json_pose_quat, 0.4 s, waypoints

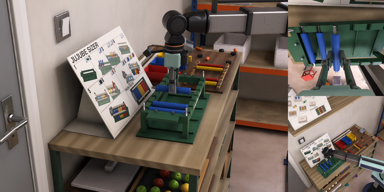R 384 -604 973, 0 0 -100, -100 -4 0, 20. Base. Camera 1658 -281 1526, -87 -29 -41, -32 95 -1
{"arm": {"position": [0.384, -0.604, 0.973], "rotation": [0.000, 0.721, -0.693, -0.001], "gripper": 0.020}, "base": [0.000, 0.000, 0.000]}

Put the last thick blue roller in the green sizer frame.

{"arm": {"position": [0.384, -0.604, 0.960], "rotation": [0.000, 0.721, -0.692, -0.001], "gripper": 0.000}}
